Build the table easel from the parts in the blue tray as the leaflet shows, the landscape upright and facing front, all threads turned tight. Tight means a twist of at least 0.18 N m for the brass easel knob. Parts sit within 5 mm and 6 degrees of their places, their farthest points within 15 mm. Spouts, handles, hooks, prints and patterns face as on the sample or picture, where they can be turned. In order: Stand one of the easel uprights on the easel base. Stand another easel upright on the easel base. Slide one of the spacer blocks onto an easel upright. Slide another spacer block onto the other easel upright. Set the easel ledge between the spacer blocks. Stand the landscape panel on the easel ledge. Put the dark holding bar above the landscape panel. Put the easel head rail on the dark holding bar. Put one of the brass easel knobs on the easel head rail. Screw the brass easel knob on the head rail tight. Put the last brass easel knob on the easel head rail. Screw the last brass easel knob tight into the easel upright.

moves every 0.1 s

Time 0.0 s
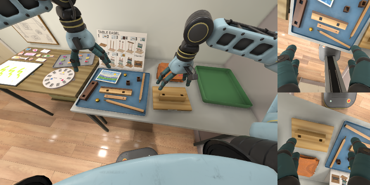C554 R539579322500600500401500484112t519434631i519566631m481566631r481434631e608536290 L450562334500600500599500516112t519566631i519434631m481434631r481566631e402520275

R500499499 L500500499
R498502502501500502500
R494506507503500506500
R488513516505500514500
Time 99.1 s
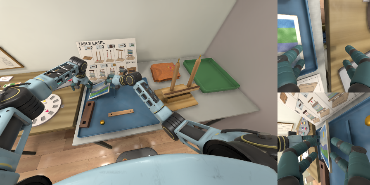C554 R450616357422555530557582498029t519477631i519523631m481522630r481477631e541607281 L397632357467594497406467492088t518553631i519448631m481448631r481553631e406563285

R495496504482471500500
R495495503486474500500
R496496501489480500500m500499501 Li500496499m500496500
R497497499494488500500m500500501 Li500495499
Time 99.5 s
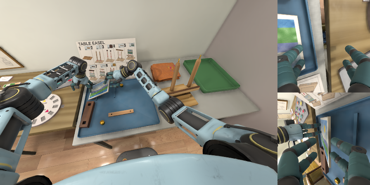C554 R449615357418557496558582501029t519477631i519523631m481522631r481477631e537594294 L398632357467594497406467493088t518553631i519448631m481448631r481553631e406563284

R499498499
hold
Li500495499
hold
Rt500505500i500495500r500505500 Li500494499m500495499
hold
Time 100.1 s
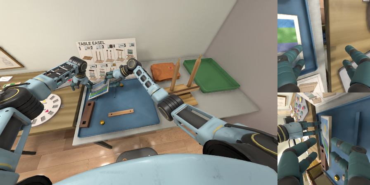C554 R449615357419558494558582501028t519478631i519522631m481522631r481478631e535591296 L397632357467594498406467493089t518553631i519448631m481448631r481553631e406563284

Rt500505500i500495500r500505500
Rt500505500i500501500r500505500
Rt500505500r500505500
Rt500505500r500505500
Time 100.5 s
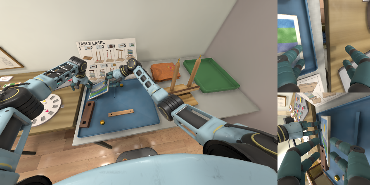C554 R449615357419558494558582501020t519485631i519521631m481522631r481484631e535591296 L397632357467594498406467493089t518553631i519448631m481447631r481553631e406563284

Rt500505500r500505500 Lm500495499
Rt500505500r500505500 Li500493498
Rt500505500r500505500
Rt500505500r500505500
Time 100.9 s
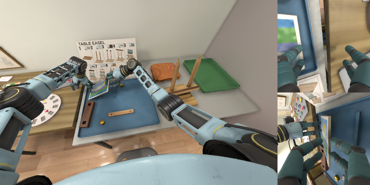C554 R449615357419558494558582501014t519491631i519522631m481522632r481490631e535591296 L397632357467594498406467493089t518553631i519447631m481447631r481553631e406563284

Rt500505500r500505500 Lm500495499
Rt500501499i500498499m500497499r500501499
Rt500504497i500490497m500490497r500507496
Rm500490497
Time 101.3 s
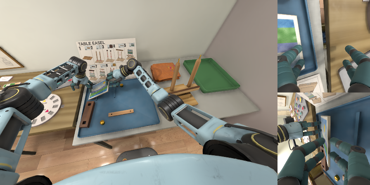C554 R449615357419558494558582501007t519496630i519519630m481520631r481494630e535591296 L397632357467594498406467493089t518553631i519447631m481447631r481553631e406563284

Rt500504498i500492498m500491497r500506497
Rt500502500m500495499r500503499
Ri500498500 Li500493499
hold
Rt500502499i500498499r500502500
Rt500503499i500497499m500496499
hold
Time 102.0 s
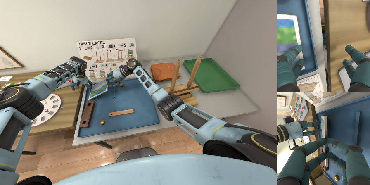C554 R449615357419558494558582501000t519499629i519513629m481515630r481500628e535591296 L397632357467594498406467492089t518553631i519447631m481447631r481553631e406563284

hold
Rt500501500i500499500m500498500r500501500 Li500493499
Rt500499500i500501500m500500499r500500499
Rt500497500i500502500m500502500r500497500
R500500499t500495500i500504500m500504500r500495500
Rt500488501i500508501m500507501r500488502
Rt500489501i500510501m500509501r500487502
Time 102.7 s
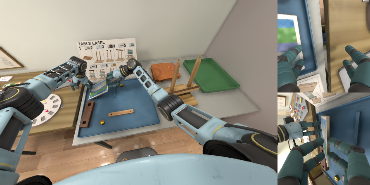C554 R448615357419558494558582501013t519490630i519519630m481521630r481493629e535591296 L397632357467594497406467493090t518553631i519447631m481447631r481553631e406563284

Rt500491501i500510501m500508501r500489502
Ri500508502m500507501
Ri500506501m500504500r500496501
Lm500495499
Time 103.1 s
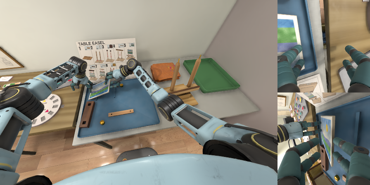C554 R448615357419558494558582501028t519484631i519528631m481530631r481484630e535591296 L397632357467594497406467493090t518553631i519447631m481447631r481553631e406563284

R499500499500500501500m500499500
R498501499500500502500i500500501m500497500
R497502499501499504500t500499500i500499500m500496500
R496503499501499505500i500498500
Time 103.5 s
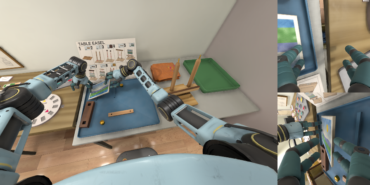C554 R448616357417556494556583502029t519483631i519529631m481529631r481484631e535591296 L397632357466594497406466492089t518553631i519447631m481447631r481553631e406563284

R495504499501499506500i500497500m500495500 Li500493499
R494504499501500505500m500495500
R495503500501500504500i500497500m500496500
Ri500495500m500496500
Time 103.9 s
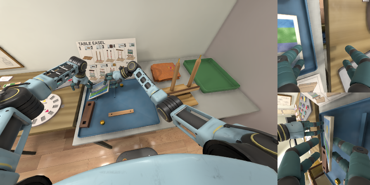C554 R446617357414551494551586504027t519483631i519526631m481525631r481484631e535592296 L398632357467594497406467493090t518553631i519447631m481446631r481553631e406563284

Ri500493500
Ri500492500 Lm500496499
Ri500493500m500499500 Li500494499
Ri500494500
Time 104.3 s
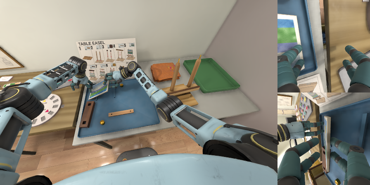C554 R446617357414551494551586504020t519483631i519519632m481523631r481484631e534592295 L397632357467594497406467492090t518553631i519447631m481446631r481553631e406563284

Ri500495499m500498500
Rm500495500
Rm500495500 Lm500497499
Rt500504501i500498500m500495500r500504501
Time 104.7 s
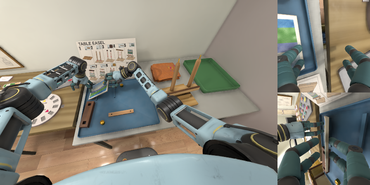C554 R446617357414551494551586504018t519483631i519517631m481519631r481484631e534592295 L397632357467594497406467492090t518553631i519447631m481446631r481553631e406563284

Ri500499500m500495500
Rt500505500m500495500r500505500 Lm500497500
Rt500506500m500497500r500506500
Rt500506500m500500499r500506500
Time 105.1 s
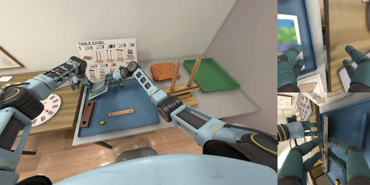C554 R446617357414551494551586504010t519490631i519516631m481515632r481490631e534592295 L397632357467594497406467493089t518553631i519447631m481447631r481553631e406563284

Rt500506500m500501500r500505500
Rt500502499i500498499m500498499r500502499
Rt500507496i500486495m500485495r500511494
Rt500516490i500471485m500470485r500525484 Li500493498
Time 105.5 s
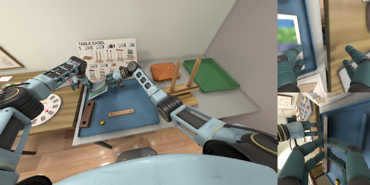C554 R446617357414551494551586504002t519495630i519513630m481513631r481495630e534592295 L397632357467594498406467493089t518553631i519447631m481447631r481553631e406563284

Rt500524483i500461473m500460472r500535471 Lm500497500
Rt500526481i500461470m500460469r500537468
Rt500525482
Rr500536469 Li500494499
hold
L501501498
L500499498
R502498499 L498494498
